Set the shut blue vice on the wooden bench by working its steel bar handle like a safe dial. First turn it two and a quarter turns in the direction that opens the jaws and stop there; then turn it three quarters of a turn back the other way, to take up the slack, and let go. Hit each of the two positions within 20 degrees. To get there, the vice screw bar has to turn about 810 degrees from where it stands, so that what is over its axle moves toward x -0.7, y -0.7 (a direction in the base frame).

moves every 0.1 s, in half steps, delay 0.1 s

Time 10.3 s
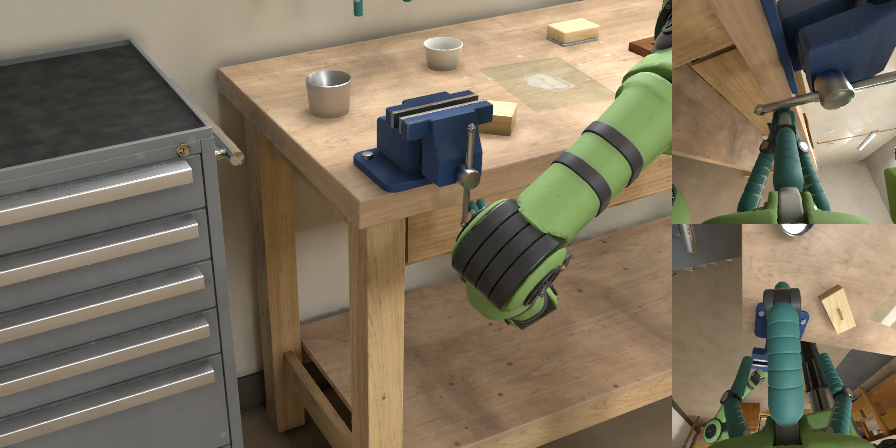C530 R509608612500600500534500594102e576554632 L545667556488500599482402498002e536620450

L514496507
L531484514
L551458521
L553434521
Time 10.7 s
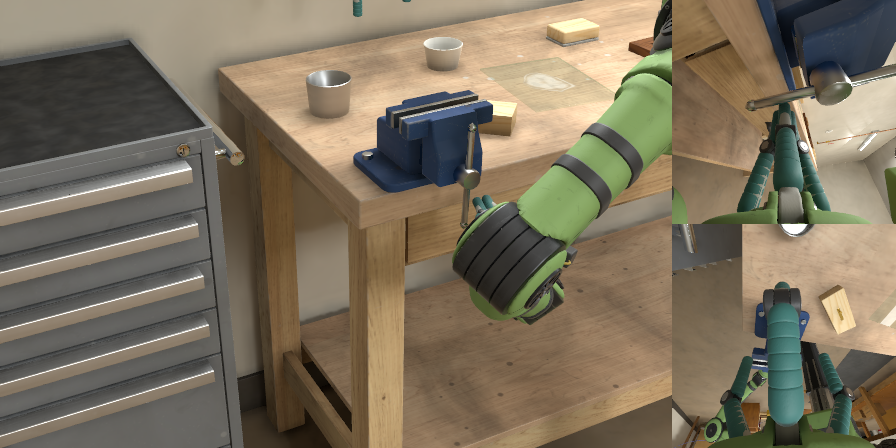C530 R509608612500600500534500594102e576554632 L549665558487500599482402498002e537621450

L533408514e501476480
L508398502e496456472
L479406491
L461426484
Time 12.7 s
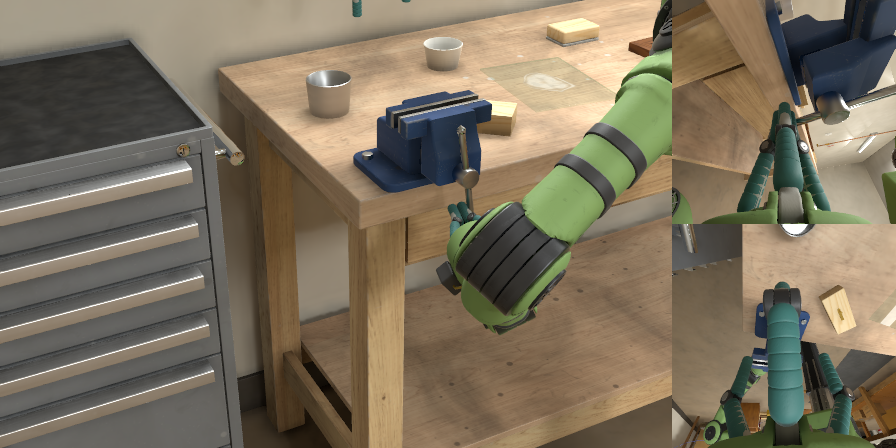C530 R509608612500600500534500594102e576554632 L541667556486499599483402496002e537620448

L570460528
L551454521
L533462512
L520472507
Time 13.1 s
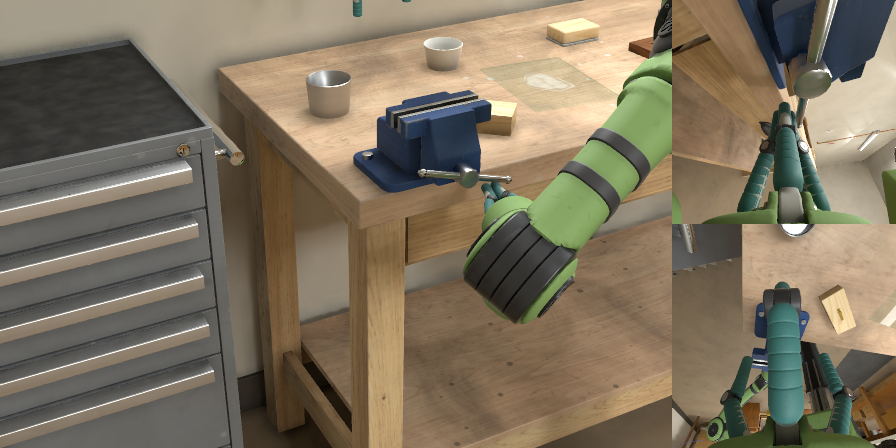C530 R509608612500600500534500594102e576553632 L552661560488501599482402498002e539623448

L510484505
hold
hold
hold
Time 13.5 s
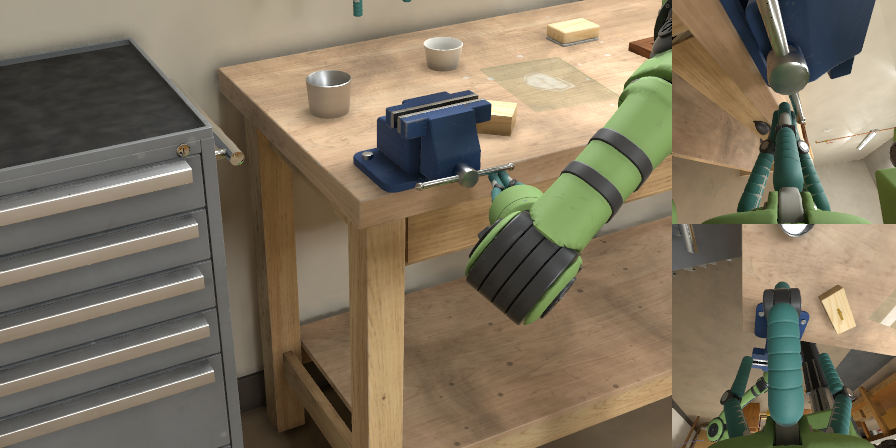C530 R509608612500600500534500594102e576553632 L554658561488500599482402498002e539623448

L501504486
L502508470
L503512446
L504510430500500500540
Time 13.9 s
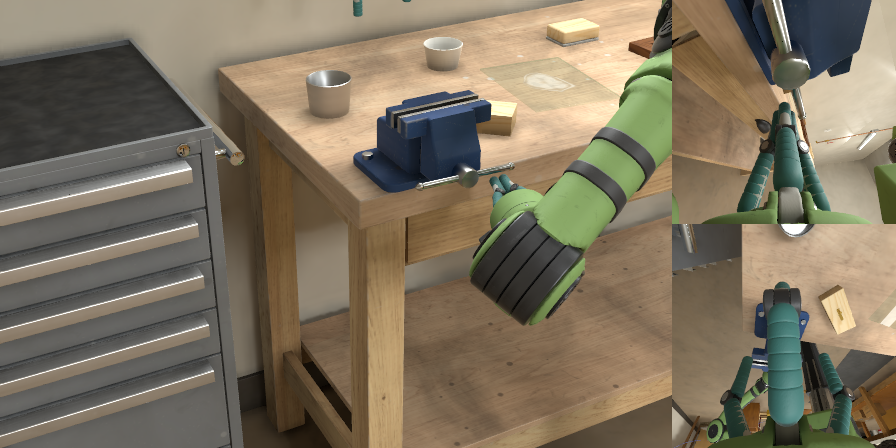C530 R509608613500600500534500594102e576553632 L554659558488500599483402498002e540622446

L507506424500500500540
L506504428500500500540e517464457
L507502442500500500540e512470469
L504500458502500500540
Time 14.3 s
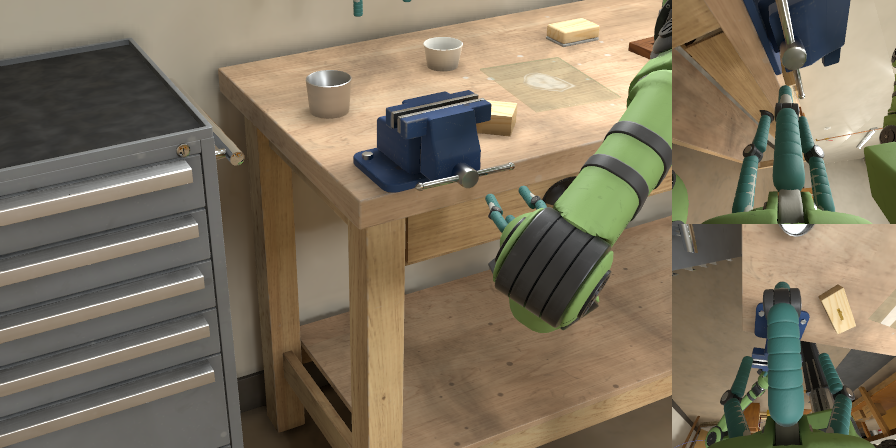C530 R509608612500600500534500594102e576554632 L555660544488501599482402499048e544616437

L501500478502500500540
L501500490500500500529
hold
hold
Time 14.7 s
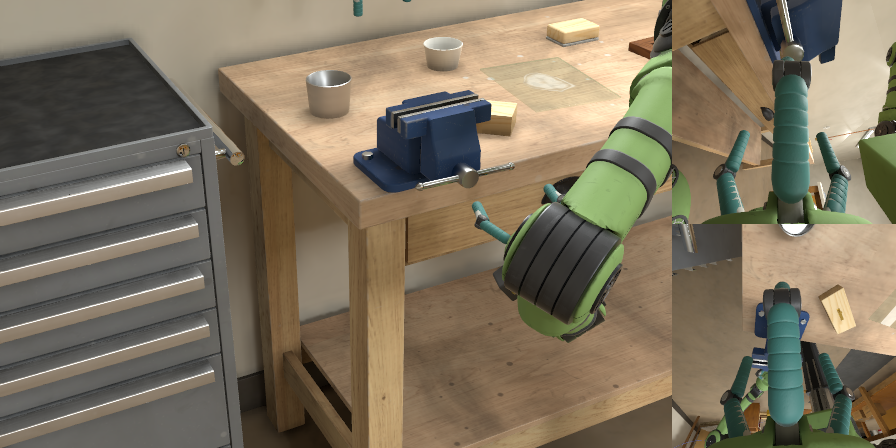C530 R509608612500600500534500594102e576554632 L555660540488500599482402498102e545613434

hold
hold
hold
hold
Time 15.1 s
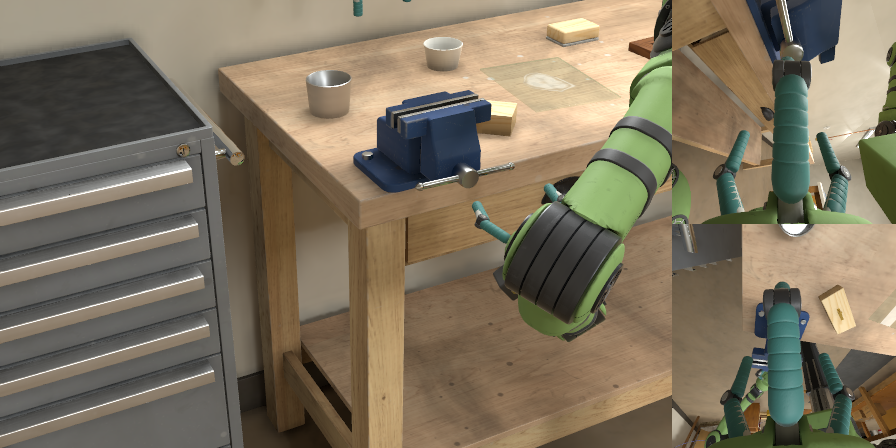C530 R509608612500600500534500594102e576554632 L555660540488501599482402498102e545613434

hold
hold
hold
hold
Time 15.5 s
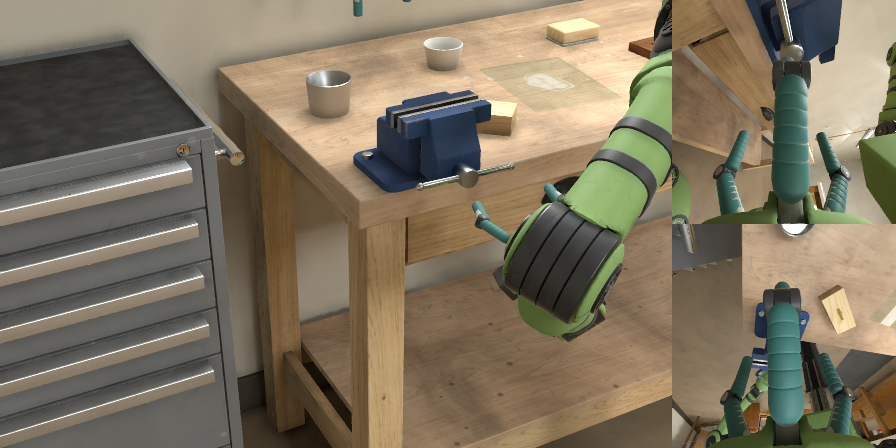C530 R509608612500600500534500594102e576554632 L555660540488501599482402498102e545613434

done
